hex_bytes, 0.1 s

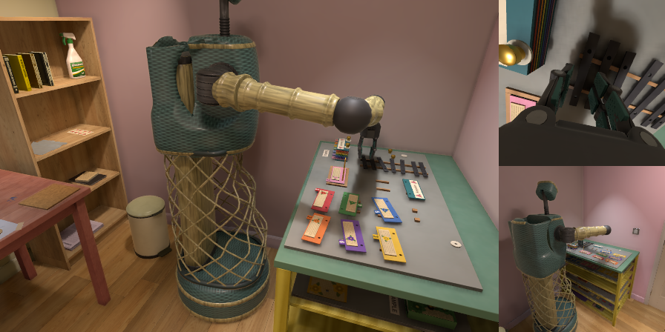R 549 566 1328, 0 100 0, 97 0 -25, 39. Base. Camera 632, 0 43 90, 100 0 0

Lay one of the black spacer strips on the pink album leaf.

80D80181B800800800C57800800800
